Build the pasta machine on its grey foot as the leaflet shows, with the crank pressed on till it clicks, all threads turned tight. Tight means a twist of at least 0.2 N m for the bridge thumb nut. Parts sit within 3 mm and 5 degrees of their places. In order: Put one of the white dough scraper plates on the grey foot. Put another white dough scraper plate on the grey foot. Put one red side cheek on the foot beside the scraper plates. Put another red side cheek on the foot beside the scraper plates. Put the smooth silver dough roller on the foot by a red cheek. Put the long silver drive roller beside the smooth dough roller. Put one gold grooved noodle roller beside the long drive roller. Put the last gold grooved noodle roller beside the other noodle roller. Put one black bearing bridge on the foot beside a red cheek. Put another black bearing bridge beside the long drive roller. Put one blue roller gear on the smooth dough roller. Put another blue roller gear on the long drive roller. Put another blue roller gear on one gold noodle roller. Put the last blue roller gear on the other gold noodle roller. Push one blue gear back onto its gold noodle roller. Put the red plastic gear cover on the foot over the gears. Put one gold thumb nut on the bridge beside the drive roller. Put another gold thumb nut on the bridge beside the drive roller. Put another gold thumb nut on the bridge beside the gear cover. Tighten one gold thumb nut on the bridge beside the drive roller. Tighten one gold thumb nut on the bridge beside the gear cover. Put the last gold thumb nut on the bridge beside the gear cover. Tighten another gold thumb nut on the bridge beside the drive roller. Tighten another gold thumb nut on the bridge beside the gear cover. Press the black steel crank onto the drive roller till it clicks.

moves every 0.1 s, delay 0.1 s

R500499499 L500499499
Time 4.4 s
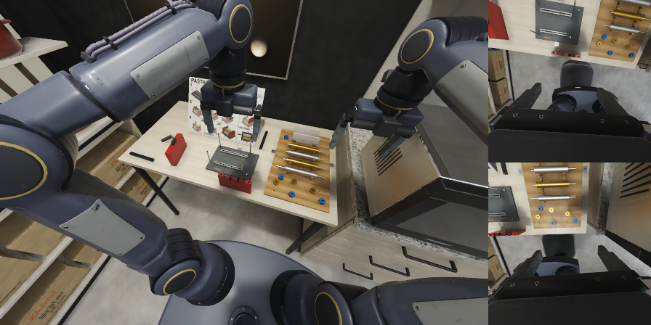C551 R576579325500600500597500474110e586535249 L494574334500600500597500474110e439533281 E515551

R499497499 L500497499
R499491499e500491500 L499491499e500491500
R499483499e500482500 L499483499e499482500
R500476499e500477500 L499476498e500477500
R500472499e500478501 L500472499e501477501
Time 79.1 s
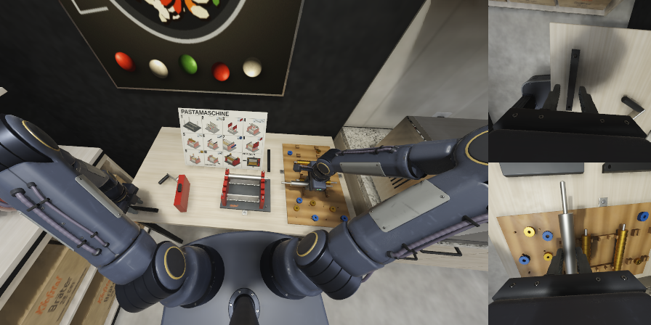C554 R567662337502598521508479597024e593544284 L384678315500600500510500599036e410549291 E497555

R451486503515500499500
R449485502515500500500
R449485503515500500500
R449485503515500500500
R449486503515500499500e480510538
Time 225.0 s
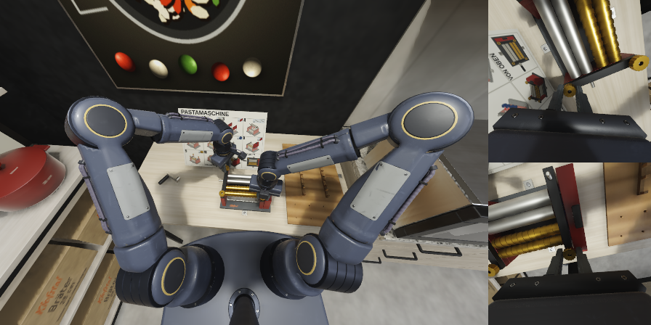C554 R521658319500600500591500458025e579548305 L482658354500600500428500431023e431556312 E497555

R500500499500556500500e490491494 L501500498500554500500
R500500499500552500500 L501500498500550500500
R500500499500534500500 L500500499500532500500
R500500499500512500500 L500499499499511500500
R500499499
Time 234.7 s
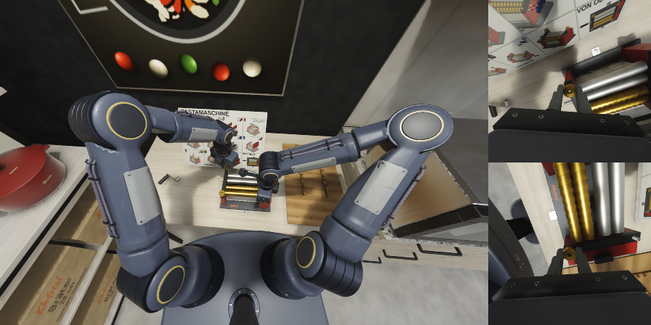C554 R521658319500600500532500595023e588559313 L482658353500600500579500438023e445548307 E497555

R500500499500558500500 L501499499499557500500
R500500499500556500500e490488493 L501499499499557500500
R500500499500556500500 L501500499500557499500
R500500499500557500500 L501500499500557499500
R500500499500556500500e490490493 L501500499500556500500
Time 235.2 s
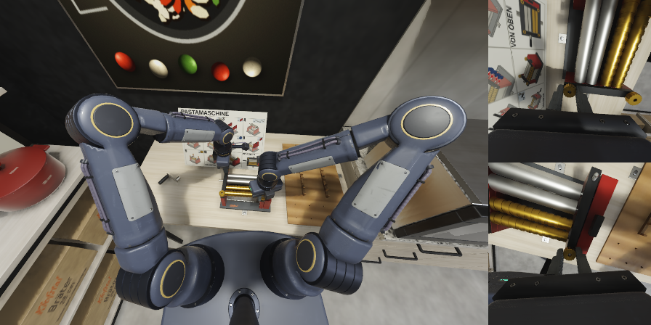C554 R521658319500600500600500509023e581551308 L482658354500600500476500403023e435553311 E497555

R500500499500557500500 L501500498500557500500
R500500499500557500512 L501500498499557500512
R500500499500557500500e490491494 L501500498499557500500
R500500499500548500500 L501500498500548500500
R500500499500510500500 L501500498500510500500e495505503
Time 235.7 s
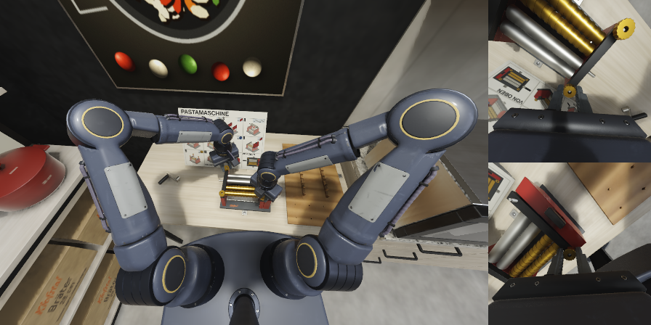C554 R521658319500600500566500424023e577546304 L482658354500600500407500463023e429558314 E497555

R500499499500469500500 L501500498500469500500
R501499499500448500500 L500500499500447500500
R501500499500444500500e513512510 L500499499500443500500
R500500499500443500500 L499499499500444500500
R500500499500443500500 L500499499500444500500
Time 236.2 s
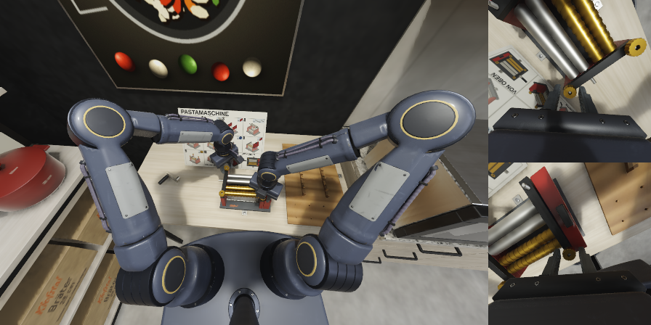C554 R521658319500600500595500470035e581550307 L482658353500600500441500419035e433555312 E497555

R500500499500443500500e512513509 L500499499500443500500
R500499499500443500500 L500499499501443500500
R500499499500445500500e512515510 L500499499500444500500
R500500499501443500500 L500499499500443500500
R500500499500443500500 L499500499500444500500
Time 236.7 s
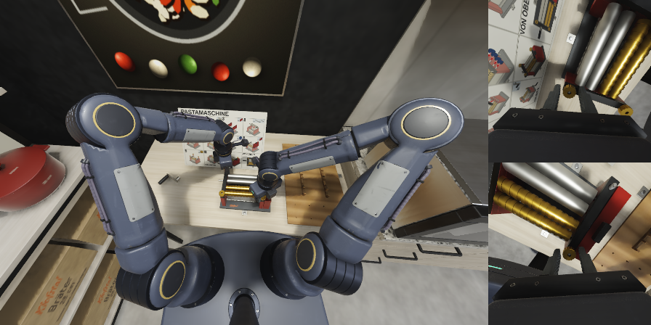C554 R521658319500600500574500567035e587557312 L482658354500600500539500408035e441550309 E497555

R499500499500443500500e510517510 L500500499501443500500
R499499500500444500500 L500499499500443500500
R500500499500443500500e510518509 L500499499500443500500
R500499499501443500500 L499499499500443500500
R500499499501443500500e509519509 L500499498500444500500
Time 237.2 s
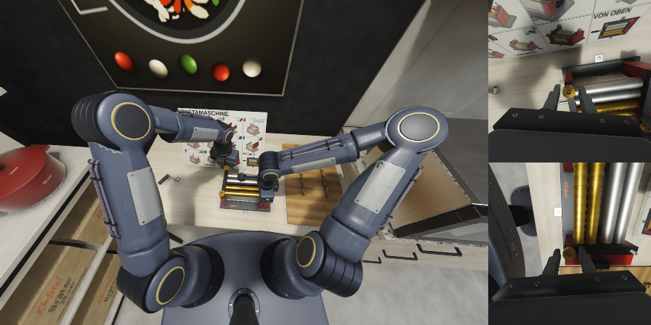C554 R521658319500600500480500598035e591565316 L482658354500600500599500487035e450546305 E497555

R499499499500442500500 L500499499500443500500
R499500499500443500483 L500500499501443500483
R500500499500443500500e507518507 L499500499501443500500
R500500498500451500500 L499499499500451500500
R499500499500489500500 L500499499500489500500
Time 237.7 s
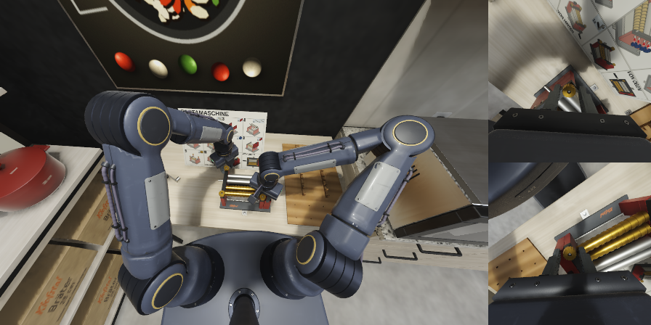C554 R521658319500600500405500532030e595575320 L482658353500600500562500579035e460544302 E497555

R500500499500531499500e497492498 L500500499500532500500
R500500499500553500500 L499500499500553499500
R500500499500557500494 L500500500500557499500
R500500499500558499500e492483494 L500500500500558500500
R500500499500557499500 L500500500500558500494
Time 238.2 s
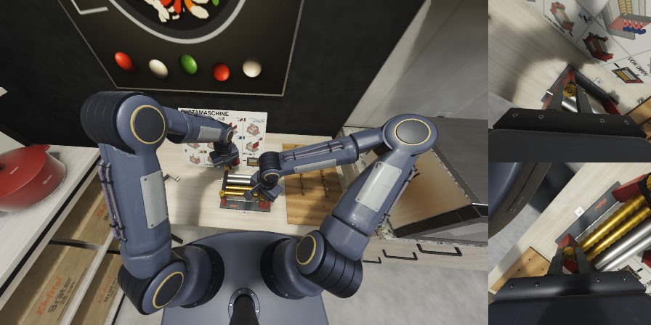C554 R521658319500600500443500582023e593567317 L482658353500600500596500527023e452546305 E497555

R500500499500557500500 L500500500500557499500
R500500499500556500500e491484493 L501500500500557499500
R500500499500557500500 L501500500500558499500
R500500499500556500500 L501500500500557499500
R500500499500558500500e491487492 L501500500500558499500
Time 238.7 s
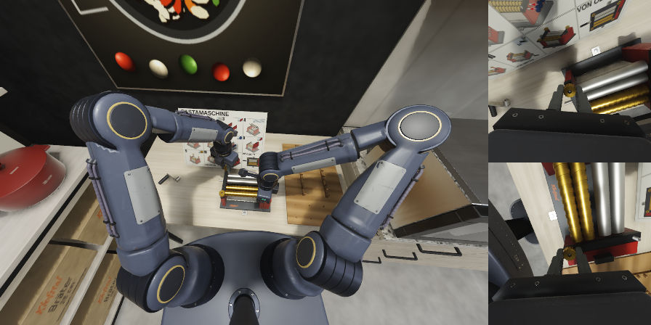C554 R521659319500600500542500591023e587558313 L482658353499600500572500431023e443549308 E497555

R500500499500558500500 L502500500500558499500
R500500499500557500500 L502500499500558499500
R500500499500556500500e490488493 L502500499500557499500
R500500499500557500500 L502500499500558500500
R500500499500557500500 L502500499500557500500
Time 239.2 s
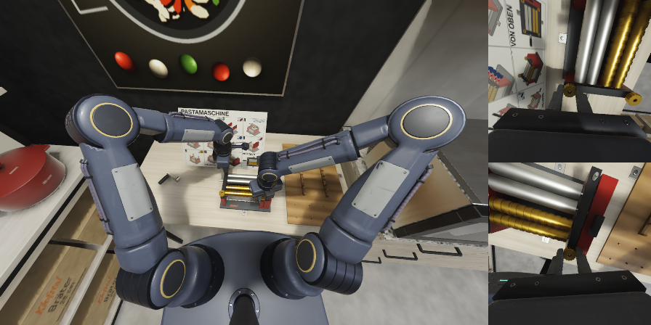C554 R521658319500600500600500509023e582551308 L482658354500600500477500403023e434554311 E497555

R500500499500558500500e489489493 L502500498500558499500
R500500499500556500512 L502500498499557499512
R500500499500556500500 L501500498499558500500
R500500499500552500500e491492495 L501500498500553500500
R500500499500534500500 L501500498500535500500
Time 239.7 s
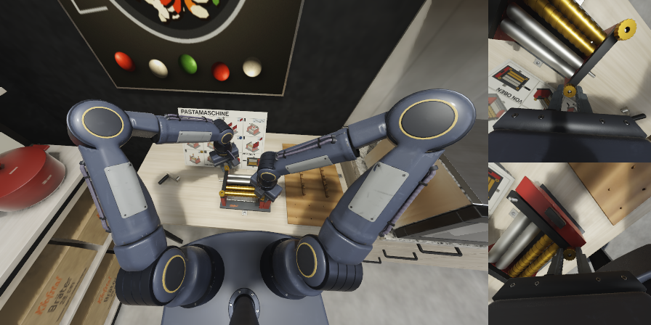C554 R521658319500600500566500425024e577546304 L482658354499600500408499461023e429558314 E497555

R501499499500513500500
hold
hold
hold
hold
R499500499500477500500 L500500499500479500500
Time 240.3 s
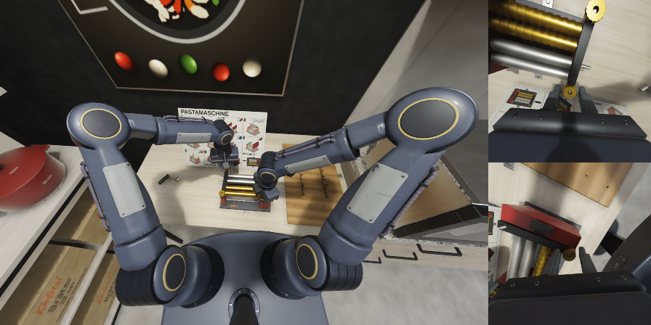C554 R521658319500600499541499409035e576545304 L482658354499600500400499491035e427560315 E497555

R500500499500454500500 L500500498500457500500
R500500499500444500500e512511509 L500499499500447500500
R500500499500444501500 L500499499500447500500
R500499500500442500500 L500499499501446500500
R500499499501442500500e512513510 L500499499501446500500e510492496
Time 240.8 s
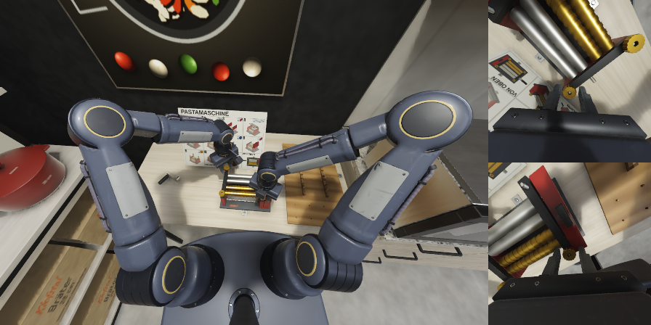C554 R521658319500600499595500469035e581550307 L482658353500600500436499423035e433555312 E497555

R500500499501443500500 L500499499500446500500
R500500499500444500500 L500499499500447500500
R500499499500444500500e511515510 L500499499500447500500
R500499499500443500500 L500499499500447500500
R500500499500444500500 L500500499500448500500
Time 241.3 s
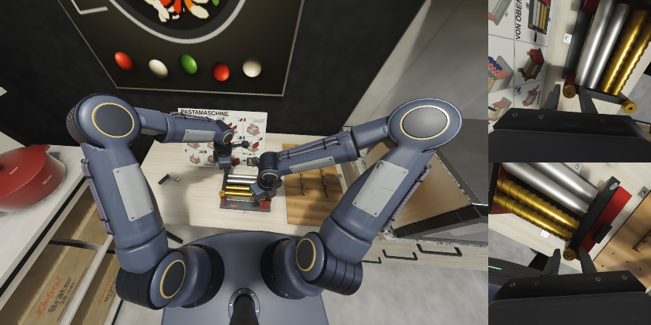C554 R521659319500600500574500568035e587558312 L482659354500600500530500405035e440551310 E497555

R500500499500444500500e509517509 L499500499500448500500
R499500499500443500500 L499499499501446500500
R500500499501443500500e510518509 L500499499501446500500
R500499499501443500500 L500499499500447500500
R500499499500443500500e508518508 L500499499500446500500
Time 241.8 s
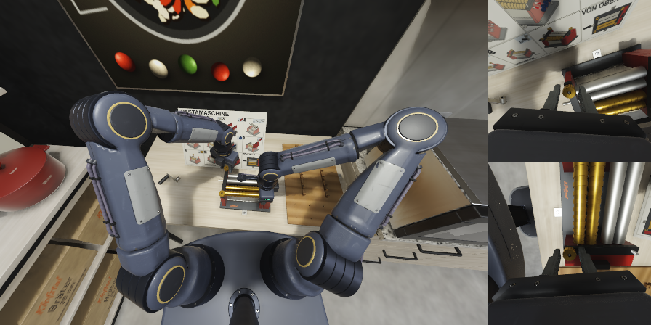C554 R521659319500600500479500598035e592566316 L482659353500600500596500471035e448547306 E497555

R499500499500443500500 L500499499500446500500
R499500499501444500500e507519508 L500499499500447500500
R500499499501444500500 L499499499500448500500
R500499499500443500500 L499500499500447500500
R500500499500444500500e505518507 L500500499500448500500
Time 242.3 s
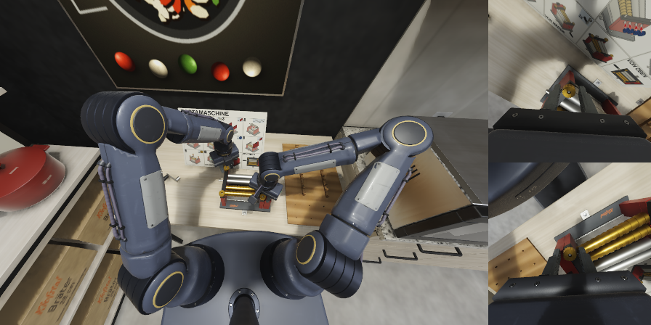C554 R521658319500600500405500532035e595575320 L482658354500600500578501563035e457545303 E497555

R499500499500443500483 L500500499501446500483
R499500499500444500500e504520508 L500499499501447500500
R499499499500448500500 L499499498500451500500
R500500499501467500500 L499499499500470500500
L499500499500488500500
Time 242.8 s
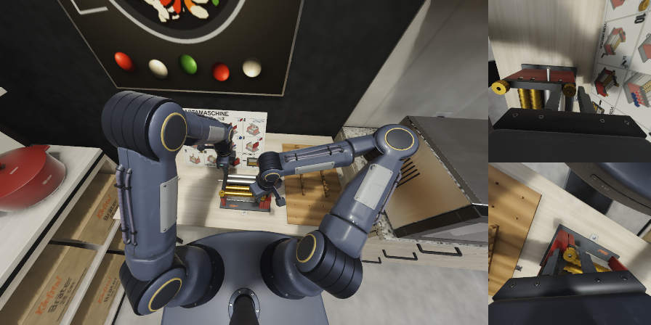C554 R521658319500600500421500439030e597583323 L482658353500600500496500600025e466544300 E497555

R500500499500498500500
L499500499500500500493
R500500499500500499494
hold
hold
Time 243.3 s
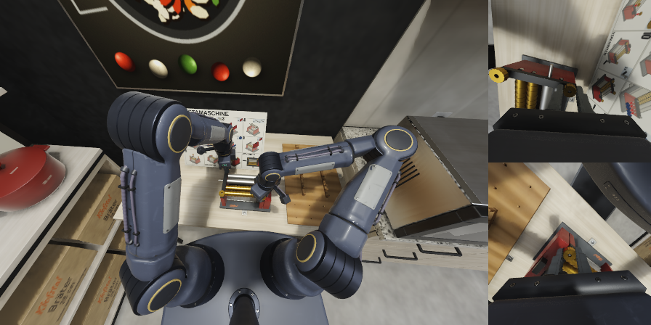C554 R521659319500600500424500435023e597583323 L482658354500600500491500600025e467544300 E497555

R500500499500523500500e499495498 L499500499500522500500
R500500499500547500500 L499500499500544500500
R500500499500556500500e496484494 L499500499500553500500
R500500499500558500500 L499500499500554500500
R500500499500558499500e495484495 L499500499500554500500
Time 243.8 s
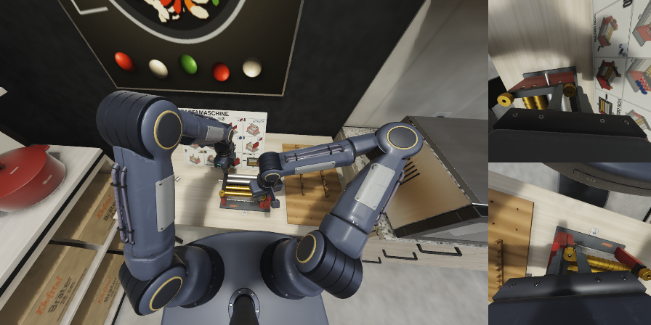C554 R521659319499600500400499492023e596577321 L482658354500600500550500587025e459545302 E497555

R500500499500557499500 L499500500500553500500
R500500499500557500500e494484494 L500500500500553500500
R500500499499556500500 L500500500500553500500
R500500499499556500500e493484494 L500500500500553500500
R500500499500557500500 L500500500500553500500
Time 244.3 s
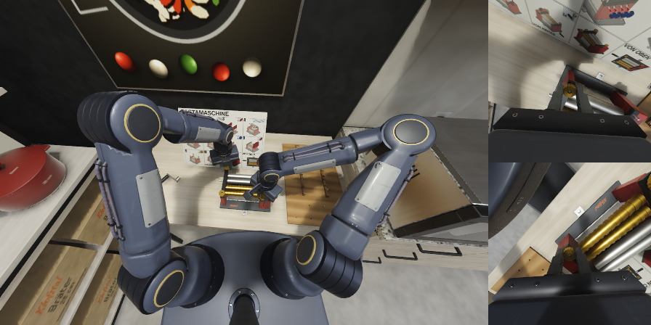C554 R521659319500600500443500582023e593568317 L482658353500600500600500507025e450546306 E497555

R500500499500558499500e492484494 L501500500500554500500
R500500499500555500500 L501500500500551500500
R500499499500495500504 L500499499500496500500
R500499499
hold
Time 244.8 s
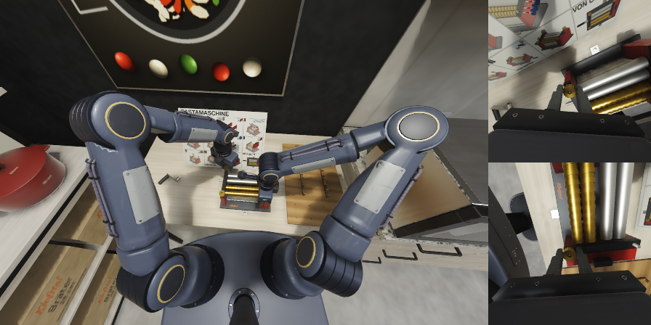C554 R521659319500600500488500599024e591564316 L482658353500600500592500461025e447548307 E497555

hold
R500499499501501500504
L500499499500501500500
L500499499500517500500
L500499499500538500500
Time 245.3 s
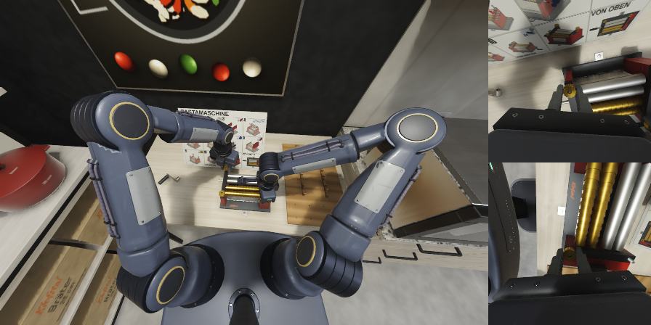C554 R521659319500600500486500599024e591564315 L482658353499600500589500455024e446548307 E497555

L500500499500549500500
L500500499500551500500
L500500498500541500500
L500500498500527499493
L500500498499520499500
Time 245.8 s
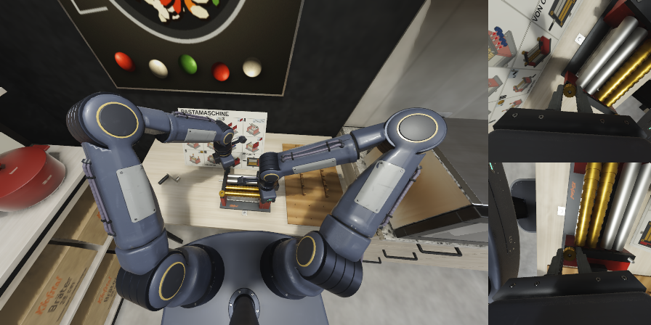C554 R521659319500600500486500599024e591564315 L482658353500600500535500406024e439550309 E497555

L500500498499519500500
R500499499500500500500 L500499499500496500500
hold
hold
hold
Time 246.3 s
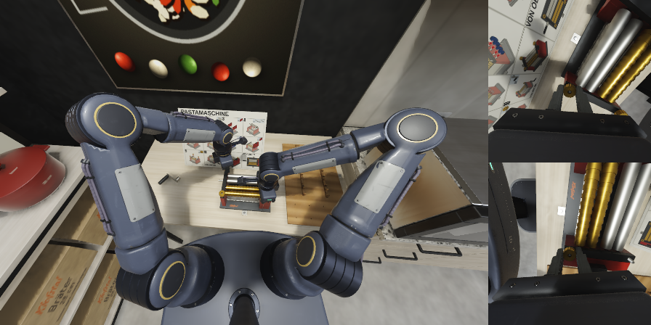C554 R521659319499600500485500599024e591564315 L482658353500600500532500405023e439551309 E497555

hold
R500499499500500500511 L500499499500500500511
hold
R500498499 L500498499
hold
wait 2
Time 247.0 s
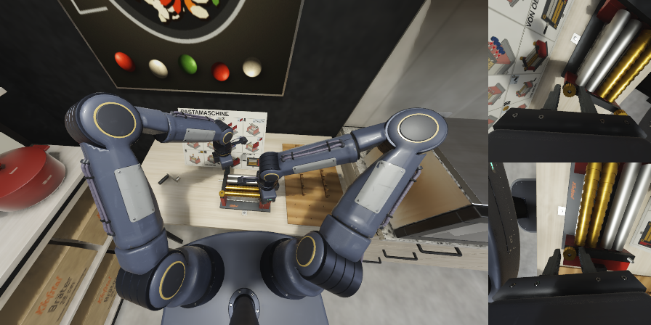C554 R521658319499600500485500599035e591564315 L482658353500600500532500405034e439551309 E497555

hold
R500498499 L499498499
R500486499 L499488499
R503475502500501500511 L496477498501500500511
R513477511500507500500 L483474496501498500500
R525488522500513500500 L467479493500496500500
R534500531500517500500e521502482 L456490493500495500500
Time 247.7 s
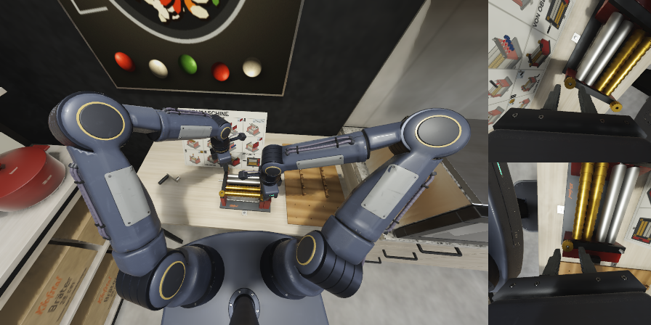C554 R525650322499600500492500600035e596559306 L477650353500600501534501406040e433546302 E497555

R538508534500518500500e520507487 L451499492500495500500
R539512535500518499500e516509492 L450503492499495500500
R540512536501519499500e514509494 L449503491500495500500
R539512535501519499500 L449503491500495500500
R539512535501519500500 L450503492500495500500
